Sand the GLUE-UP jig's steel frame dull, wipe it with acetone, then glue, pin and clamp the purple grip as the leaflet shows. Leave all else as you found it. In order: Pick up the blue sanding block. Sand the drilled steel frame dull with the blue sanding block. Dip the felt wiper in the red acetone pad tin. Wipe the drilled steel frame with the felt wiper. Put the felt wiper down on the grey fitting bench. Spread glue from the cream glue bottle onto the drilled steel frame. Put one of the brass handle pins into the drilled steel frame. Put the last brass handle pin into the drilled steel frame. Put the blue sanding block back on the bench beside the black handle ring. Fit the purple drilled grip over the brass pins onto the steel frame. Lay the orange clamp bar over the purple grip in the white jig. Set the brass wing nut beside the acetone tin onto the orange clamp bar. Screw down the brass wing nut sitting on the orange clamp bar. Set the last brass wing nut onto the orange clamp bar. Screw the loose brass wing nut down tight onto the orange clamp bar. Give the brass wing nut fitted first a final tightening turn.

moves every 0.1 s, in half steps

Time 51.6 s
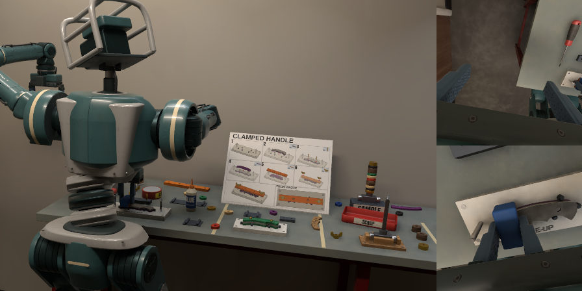C513 R425640625501600500598499482030e495560638 L337562675499600501598501479110e306520607

R482506501498500500500
R546506497498500500500
R605506486500500498500
R636506478
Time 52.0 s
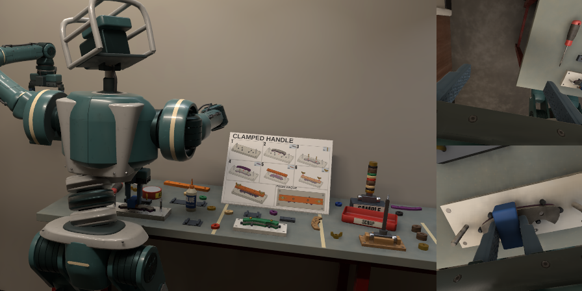C513 R435640624500600501598500482029e501559637 L337562675500600501598501479110e305520607

R618506475498500500500
R582506477498500500500
R518506493500500500500
R457506513500500502500
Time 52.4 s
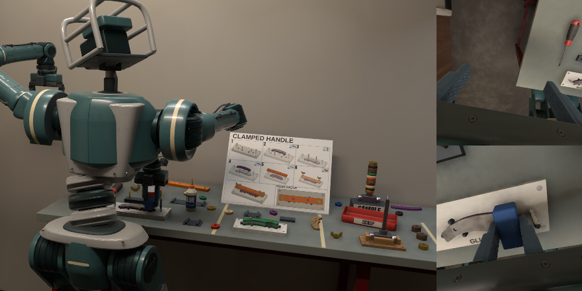C513 R448640621500600500598501482029e517557630 L337562675500600501598501479110e306520607

R402506524e409516541
R370506526e377516543
R381506517500500502500e390518529
R417506507500500500500e423516515
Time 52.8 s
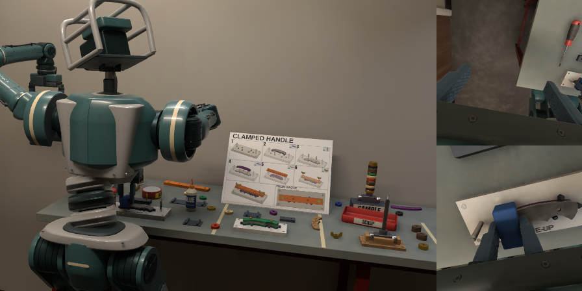C513 R423640625501600500598500482029e495560638 L337562675500600501598501479110e306520607

R484506501
R546506497498500500500
R603506488
R634506478
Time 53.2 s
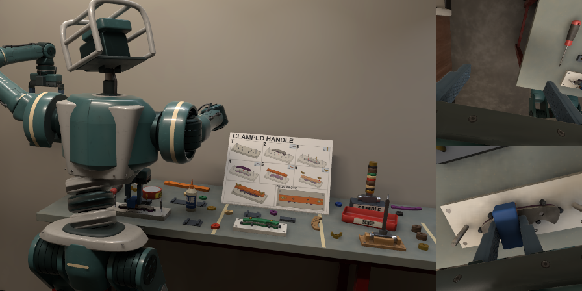C513 R435640624500600500598500482030e502559637 L337562675500600501598500479110e306521607

R618506473
R584506477500500500500
R518506495500500502500
R457506513
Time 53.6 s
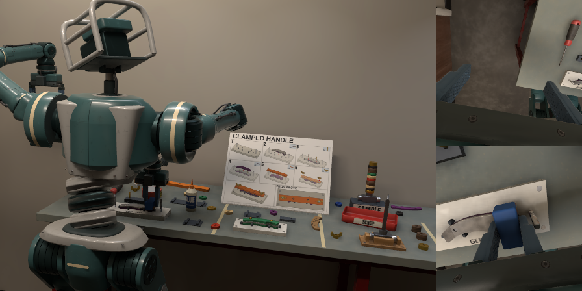C513 R447640621499600500598501482029e518557630 L337562675499600501598501479110e306521607

R400506524500500502500
R370506526
R381506517500500502500e384518529
R417506507500500500500
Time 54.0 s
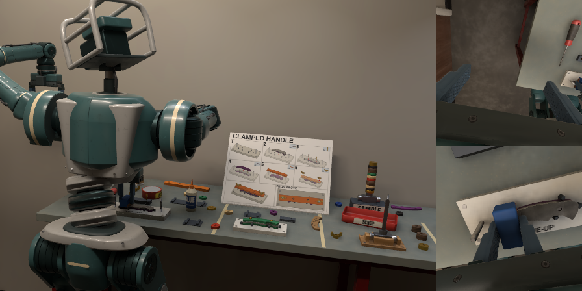C513 R423640626500600500598500482029e495560638 L337562675499600501598501479110e306520607

R484506501500500500500
R546506495498500500500
R605506486498500498500
R634506478
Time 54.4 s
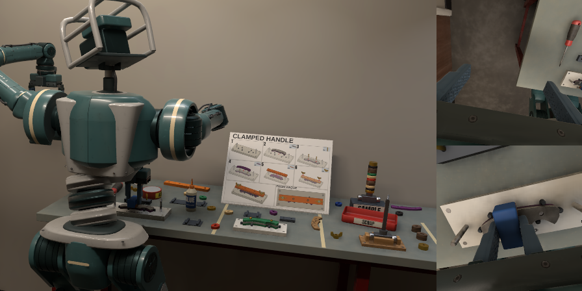C513 R436640624500600500598500482029e502559637 L337562675500600501598501479110e305520607

R618506475
R581506479500500500500
R518506495500500502500
R457506511
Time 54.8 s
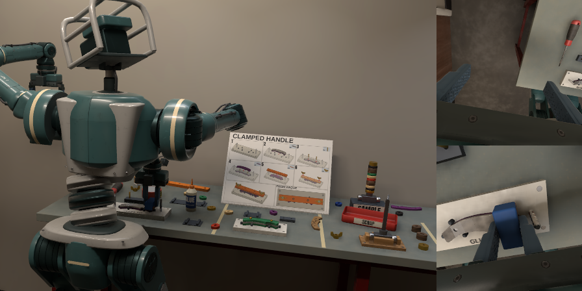C513 R447640621499600500598501482029e518557630 L337562675499600501598501479110e305520607

R400506524500500502500
R368506526e377518543
R383506517500500502500e388514529
R417506507500500500500e421514515
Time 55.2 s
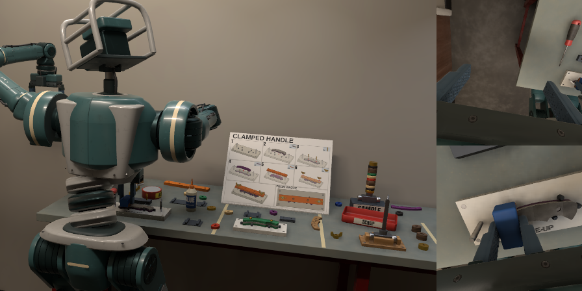C513 R423640625500600500598500482030e495560638 L337562675500600501598501479110e306521607

R482506501498500500500
R546506497498500498500
R605506488
R636506478
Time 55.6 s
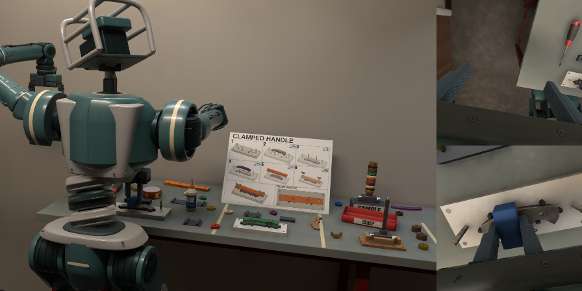C513 R436640624500600500598500482029e502559637 L337562675500600501598501479110e306520607

R618506473500500500500
R582506477500500500500
R518506495498500500500
R457506513500500502500
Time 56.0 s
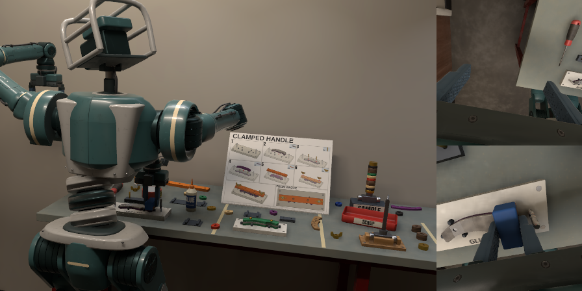C513 R447640621500600500598500482029e518557630 L337562675499600501598501479110e306520607

R400506524
R370506526
R381506517500500500500e386516531
R417506507500500500500
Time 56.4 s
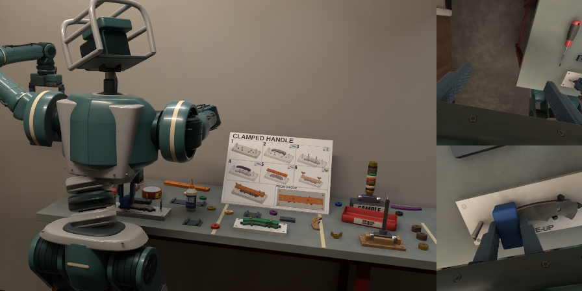C513 R423640625501600500598499482029e495560638 L337562675499600501598501479110e306520607

R484506501498500500500
R546506497498500500500
R605506488500500498500
R636506478
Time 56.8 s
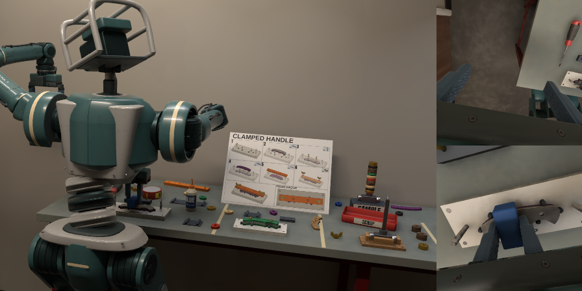C513 R436640624500600500598500482029e502559637 L337562675500600501598500479110e306521607

R618506475
R579506479500500500500
R518506495
R467506510
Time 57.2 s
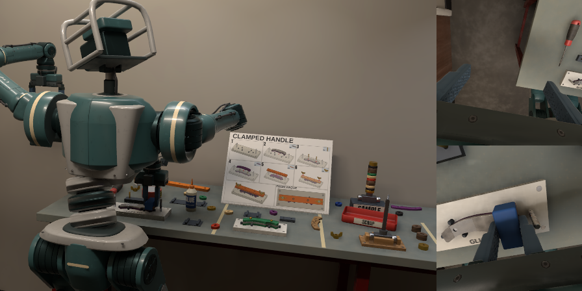C513 R447640621500600500598500482029e518557630 L337562675499600501598501479110e306521607

R461506512
hold
R496506502
hold
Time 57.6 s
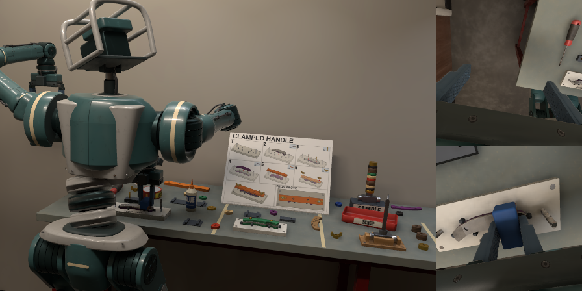C513 R443640622500600500598500482029e513558633 L337562675499600501598501479110e306521607

R488506503
R437506514500500502500e442510525
R387506521500500504500e394520534
R385506517500500502500e394518528
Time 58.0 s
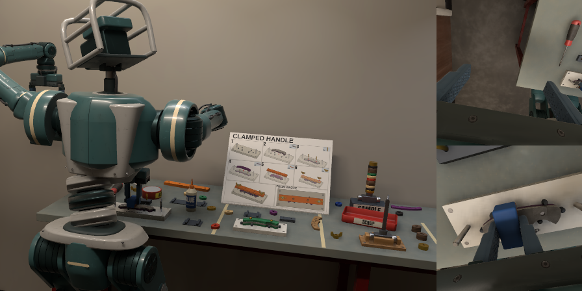C513 R428640625500600500598500482030e501559637 L337562675499600501598501479110e306520607

R415506507
R480506501500500500500
R546506497498500498500
R605506488
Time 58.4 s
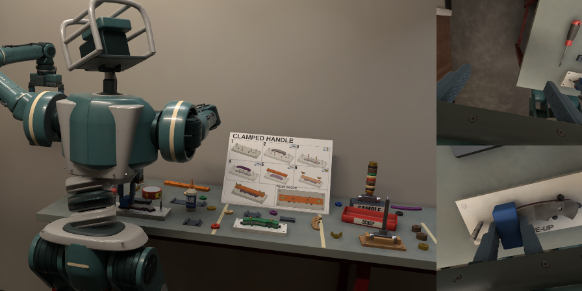C513 R428640625501600500598499482029e495560638 L337562675500600501598500479110e306521607

R634506478
R618506475500500500500
R584506477500500500500
R518506495500502500500
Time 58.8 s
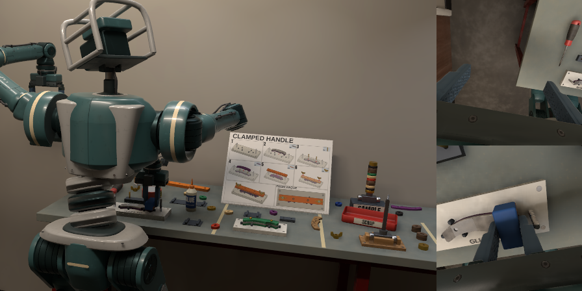C513 R449640620499600501598501482029e518557630 L337562675500600501598501479110e306521607

R457506511500500502500
R400506524
R370506526e377518543
R381506517500500502500
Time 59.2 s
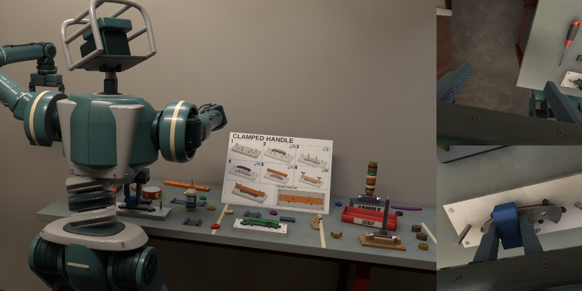C513 R428640625500600500598500482029e501559637 L337562675499600501598501479110e306520607

R419506507500500500500
R484506501498500500500
R546506497498500500500
R605506488500502498500
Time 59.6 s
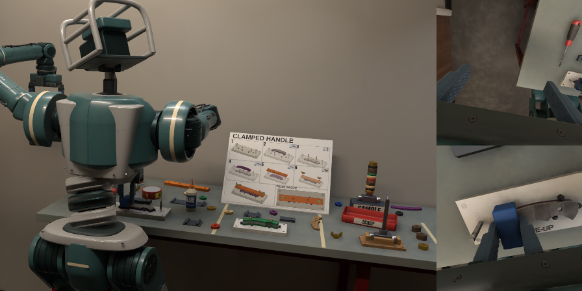C513 R428640625500600500598500482029e495560638 L337562675500600501598501479110e306520607

R634506478
R618506475
R582506477500500500500
R518506495500500502500
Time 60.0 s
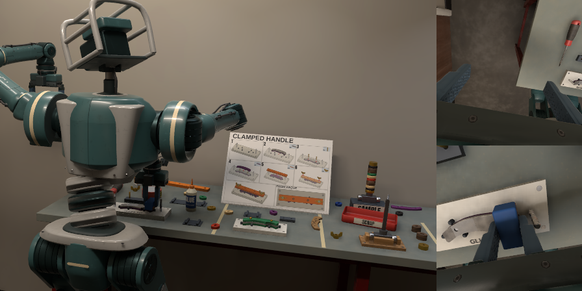C513 R449640620499600501598501481029e518557630 L337562675500600501598501479110e306521607

R459506512500500502500
R400506524
R370506526e377518543
R381506517500500502500e386518529
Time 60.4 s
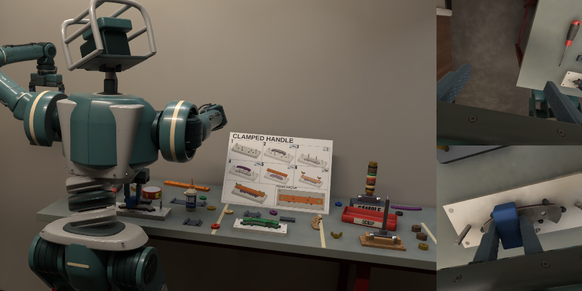C513 R428640625501600500598500482030e500559637 L337562675499600501598501479110e306520607

R419506507498500500500
R482506501
R546506497500500500500
R605506488500500498500
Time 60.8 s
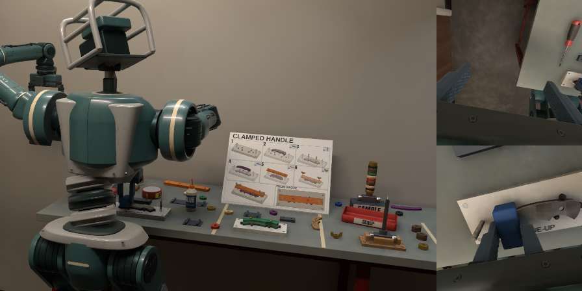C513 R425640625499600500598501482029e495560638 L337562675500600501598501479110e306520607

R638506478
R620506473498500500500
R586506477498500498500
R518506495500500500500
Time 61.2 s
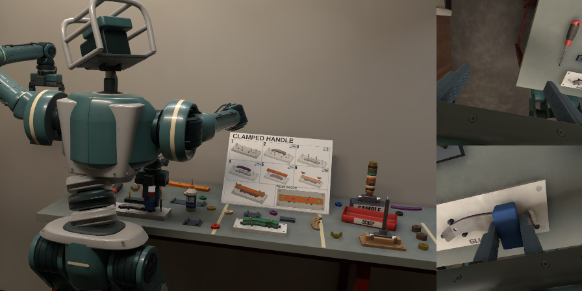C513 R449640620499600501598501482029e518557630 L337562675500600501598501479110e306520607

R457504513500500502500
R400504524500500502500e409516541
R372504526e377518543
R381504517500500500500e386516531
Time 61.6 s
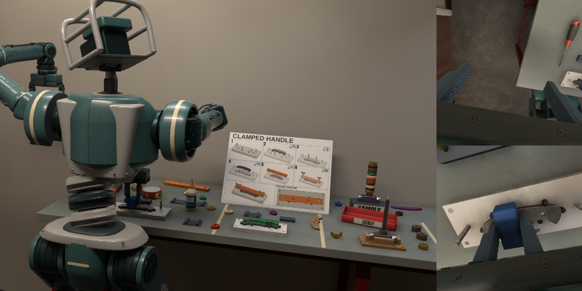C513 R428640625501600500598499482030e501559637 L337562675499600501598501479110e306520607

R417504507500500500500
R484504501500500500500
R546504497498500498500
R603504488
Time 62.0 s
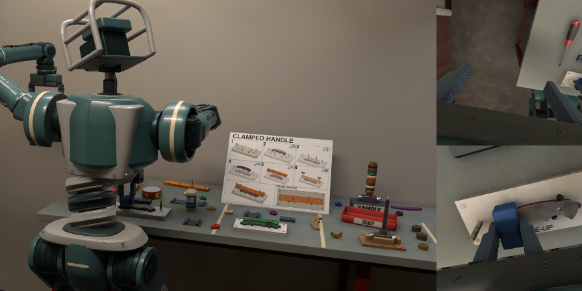C513 R428640625501600500598499482029e495560638 L337562675500600501598501479110e306521607

R633506480500500498500
R618506475500500500500
R580504477500500500500
R516504495500500500500
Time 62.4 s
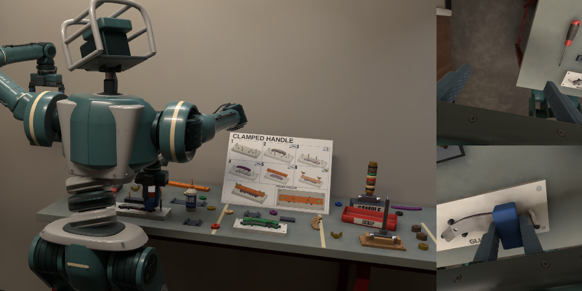C513 R449640620499600501598501482029e518557630 L337562675500600501598501479110e306521607

R457504513500500502500
R402504524
R370504526e379518541
R383504517500500500500
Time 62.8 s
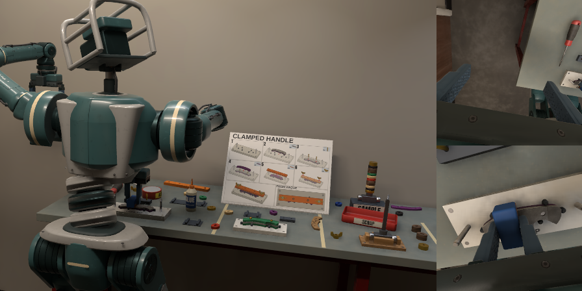C513 R428640625500600500598500482029e501560637 L337562675499600501598501479110e306520607

R417504507498500500500
R484504501498500500500
R546504497500500498500
R603504488
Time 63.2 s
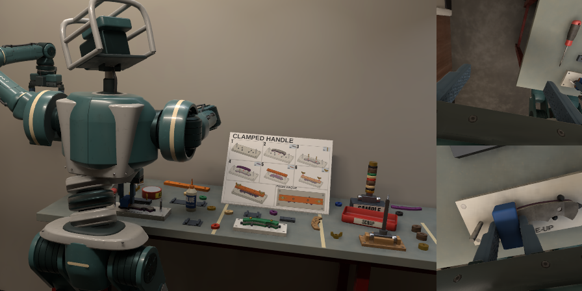C513 R428640625501600500598499482029e495560638 L337562675500600501598501479110e306520607

R634506478
R618506475498500500500
R582504477498500500500
R518504493500500500500
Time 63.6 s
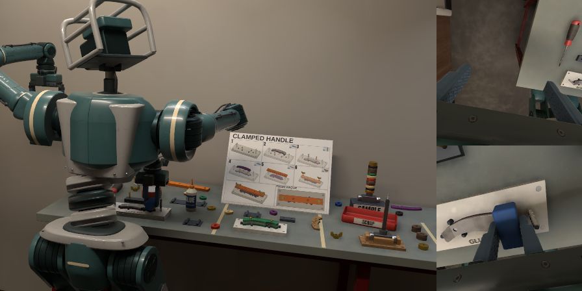C513 R448640621499600500598501482029e518557630 L337562675500600501598501479110e306520607

R455504513500500502500
R400504524e407514541
R370504526e375516543
R383504517500500500500
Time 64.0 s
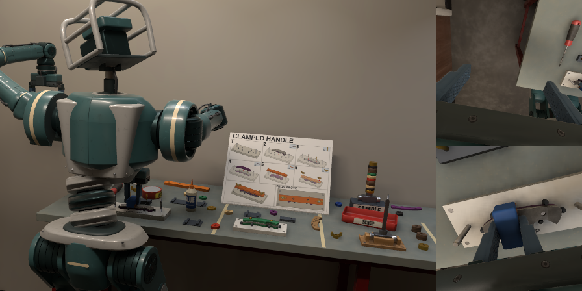C513 R428640625500600500598500482029e501559637 L337562675499600501598501479110e306520607

R417504507
R484504501500500500500
R548504497498500498500
R603504488
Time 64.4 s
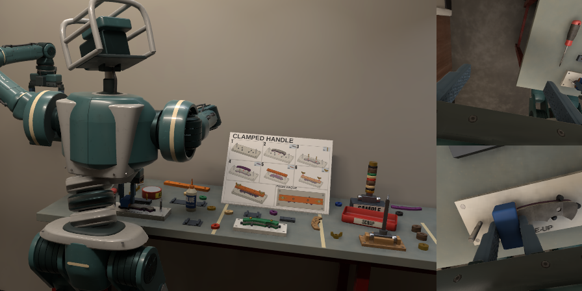C513 R428640625500600500598500482029e496560638 L337562675500600501598501479110e306520607

R632506478
R616504475500500500500
R582504477500500500500
R518504495500500500500
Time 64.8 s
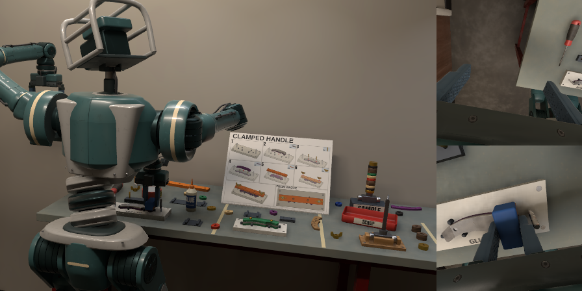C513 R449640620499600501598501482029e518557630 L337562675500600501598501479110e306520607

R457504513500500502500
R400504524
R370504526e377518543
R383504517500500500500
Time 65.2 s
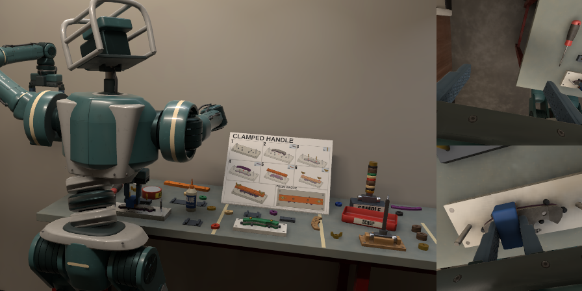C513 R428640625500600500598500482029e501559637 L337562675499600501598501479110e306520607

R419504507
R484504501500500500500
R538504498
R542504499
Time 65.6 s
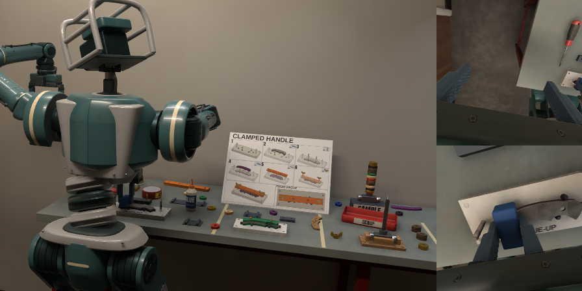C513 R426640625499600501598501482029e495560638 L337562675500600501598501479110e306520607

hold
R508504498
hold
R518504497
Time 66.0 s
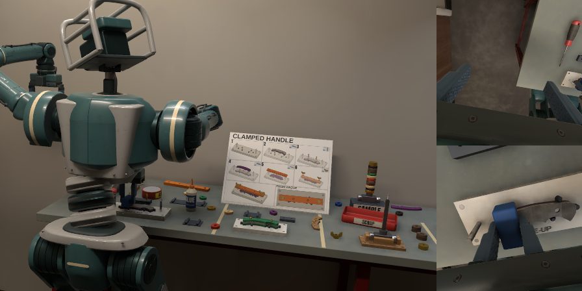C513 R426640625499600501598501482029e497560638 L337562675500600501598501479110e306520607

R569506490
R615506481498500496500
R618506475498502498500
R582506477500500500500
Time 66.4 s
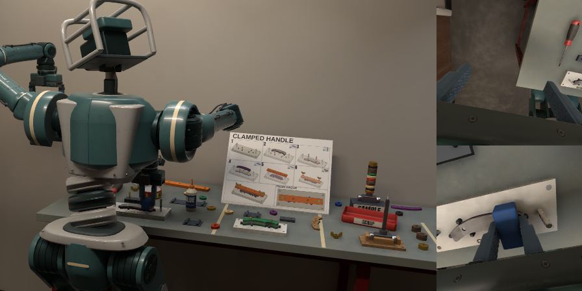C513 R447640621499600500598501482029e515558632 L337562675500600501598501479110e306520607

R518506495500500500500
R457506513500500502500
R400506524e405512540
R370506526e379516541
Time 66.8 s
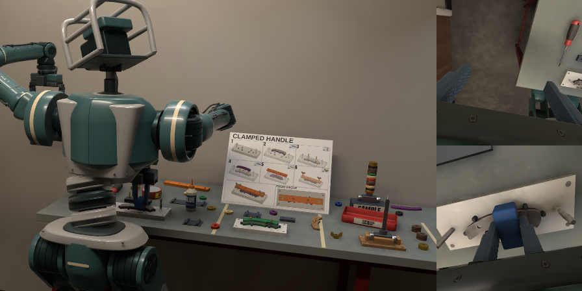C513 R438640623499600500598501482029e508558635 L337562675499600501598501479110e306520607

R383506517500500500500e388522529
R417506507498500500500
R482506501498500500500
R546506497500500498500
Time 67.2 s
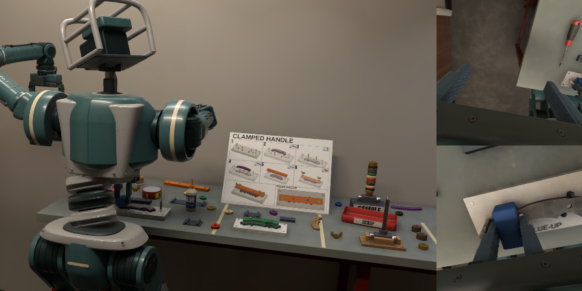C513 R422640625501600500598499482029e492561639 L337562675499600501598501479110e306520607

R605506488
R636506478
R620506473498500500500
R580506477498500500500
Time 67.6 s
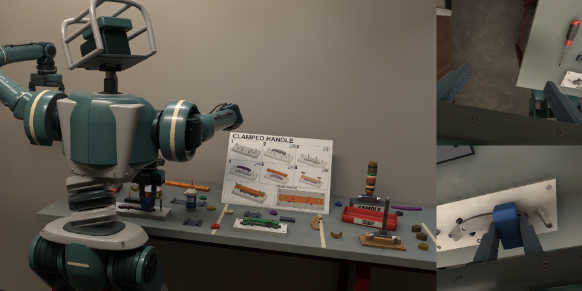C513 R445640622499600500598501482029e514557632 L337562675500600501598501479110e306520607

R518506495500502500500
R457506513500500502500
R402506524
R372506526e381522541
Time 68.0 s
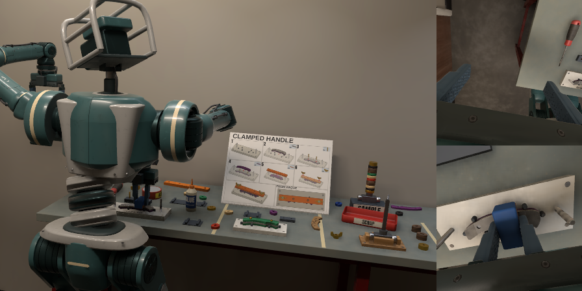C513 R435640624500600500598500482029e508559634 L337562675499600501598501479110e306520607

R381506517500500502500e384514531
R417506507500500500500e419512515
R482506501498500500500
R546506497500500498500
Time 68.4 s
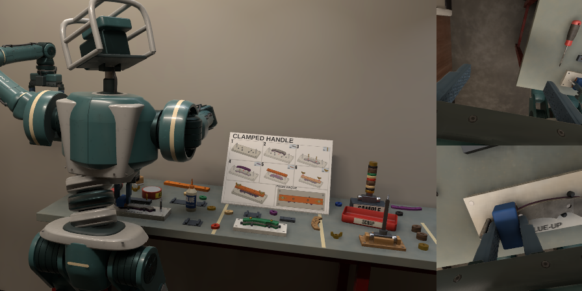C513 R423640625500600500598500482029e492561639 L337562675500600501598501479110e306520607

R605506488
R634506478
R618506475498500500500
R584506477498500500500
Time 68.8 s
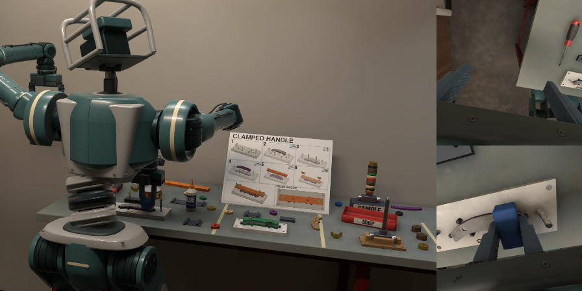C513 R447640621499600500598501482029e514557632 L337562675500600501598501479110e306520607

R518506495500500500500
R457506513500500502500
R400506524
R370506526
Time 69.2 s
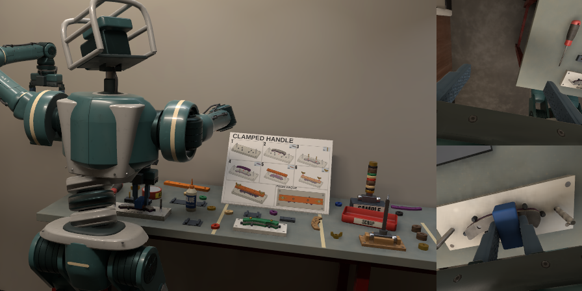C513 R435640624500600500598500482029e508559634 L337562675499600501598501479110e306520607

R381506517500500500500
R417504507
R484506501500500500500e478500503
R546506497498500498500
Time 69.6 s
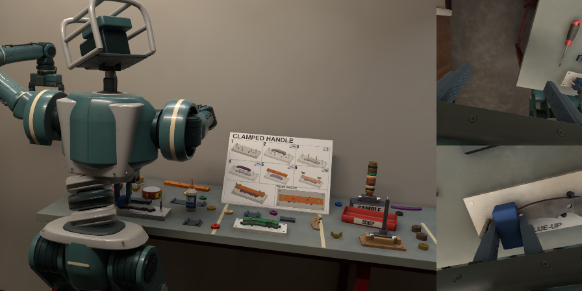C513 R423640625501600500598499482029e492561639 L337562675499600501598501479110e306520607

R603506488
R634506478
R618506473500500500500
R590506475
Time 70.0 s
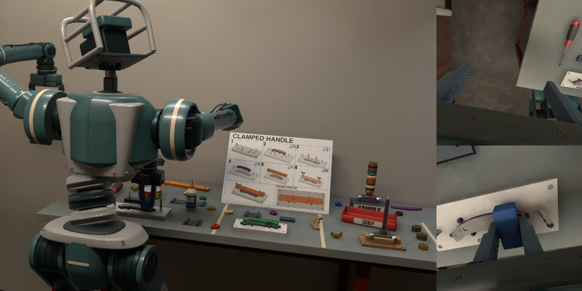C513 R447640621499600500598501482029e514558632 L337562675500600501598501479110e305520607

R522506495500500500500
R457504513
R400506526500500502500
R372504526e379518543
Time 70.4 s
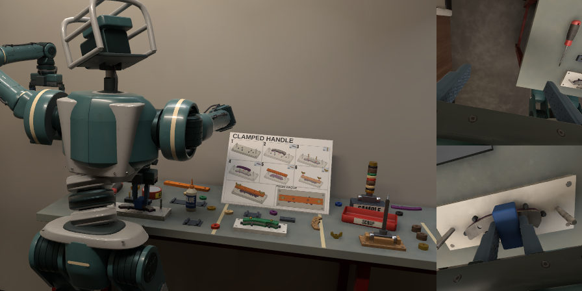C513 R435640624500600500598500482029e508559634 L337562675499600501598501479110e306520607

R383504517
R417504507500500500500
R484504501500500498500
R546504497500500498500
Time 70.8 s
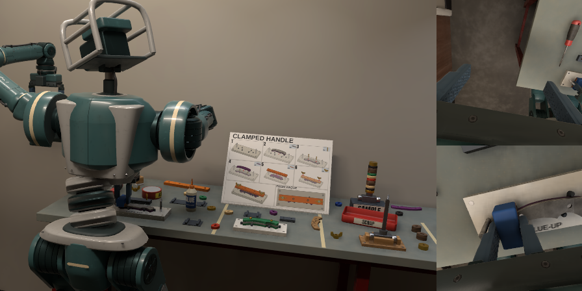C513 R423640625500600500598500482029e492561639 L337562675500600501598501479110e306521607

R605504488
R633506480
R618506475
R582504477500500500500
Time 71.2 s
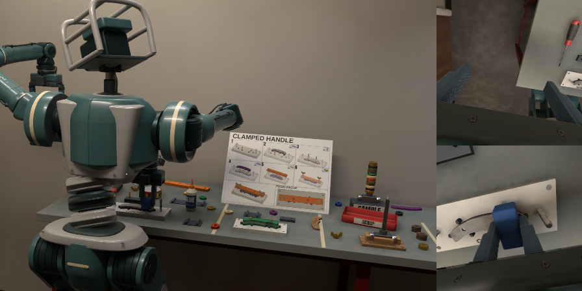C513 R447640621500600500598500482029e514558632 L337562675500600501598501479110e306521607

R518504495500500502500
R457504513500500502500
R400504524
R370504526e377518543
